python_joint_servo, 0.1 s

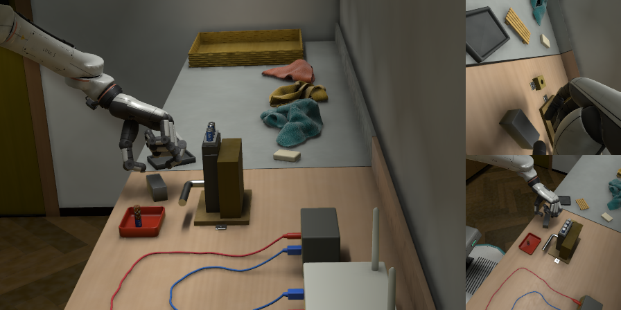R joints -52 27 96 -74 69 45, 556 356 64, 7 -49 -87, 99 14 0, 26, tips 23 33 155, 24 99 156, 9 62 105, -14 57 94, -30 55 85. Torso joints 428. Camera 529 -1362 734, 11 93 -35, 99 -14 -5
arm.servo_j([-0.904, 0.478, 1.670, -1.288, 1.207, 0.792])
arm.gripper.move(0.026)
arm.move_thumb(0.023, 0.033, 0.155)
arm.move_index(0.024, 0.099, 0.156)
arm.move_middle(0.009, 0.062, 0.105)
arm.move_ring(-0.014, 0.057, 0.094)
arm.move_little(-0.030, 0.055, 0.085)
torso.move(0.428)

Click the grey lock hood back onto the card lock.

arm.servo_j([-0.902, 0.490, 1.690, -1.292, 1.167, 0.834])
arm.move_thumb(0.023, 0.034, 0.155)
arm.move_ring(-0.014, 0.058, 0.093)
arm.move_little(-0.030, 0.056, 0.084)
